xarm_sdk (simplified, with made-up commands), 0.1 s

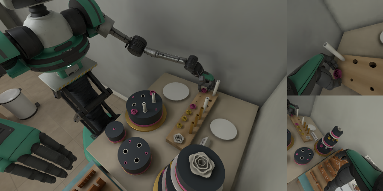R 519 -294 375, 1 0 -100, 91 42 1, 96, tips 15 -12 123, 21 106 124, 4 106 125, -13 107 122, -28 104 102. L 645 438 52, -1 0 -100, -70 -72 0, 36, tips 15 -21 125, 24 -72 126, 7 -72 125, -10 -40 66, -22 -39 60. Base. Camera 796 -237 678, -49 50 -71, 78 62 -11
right.set_servo_cartesian([519.3, -293.9, 374.6, 179.7, 0.4, 114.5])
right.set_gripper_position(850)
right.move_thumb(15.0, -12.0, 123.1)
right.move_index(21.1, 105.6, 124.2)
right.move_middle(4.0, 106.3, 125.3)
right.move_ring(-12.5, 106.7, 121.6)
right.move_little(-28.1, 104.4, 102.2)
left.set_servo_cartesian([644.9, 438.5, 52.2, 179.8, 0.3, -44.2])
left.set_gripper_position(315)
left.move_thumb(15.0, -21.2, 124.7)
left.move_index(24.0, -71.7, 125.6)
left.move_middle(6.5, -71.9, 125.4)
left.move_ring(-10.1, -40.3, 66.0)
left.move_little(-21.6, -38.6, 59.7)
base.move(0.0, 0.0, 0.0)

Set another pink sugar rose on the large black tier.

right.set_servo_cartesian([519.1, -294.1, 374.7, 179.7, 0.4, 114.5])
right.move_thumb(14.9, -12.0, 123.1)
left.set_servo_cartesian([644.9, 438.3, 48.0, 179.9, 0.3, -44.2])
left.set_gripper_position(234)
left.move_thumb(15.0, -25.4, 124.7)
left.move_index(24.0, -66.5, 125.8)
left.move_middle(6.5, -66.9, 125.5)
left.move_ring(-10.2, -40.4, 66.1)
left.move_little(-21.3, -38.6, 59.7)
base.move(0.1, -0.1, 0.0)
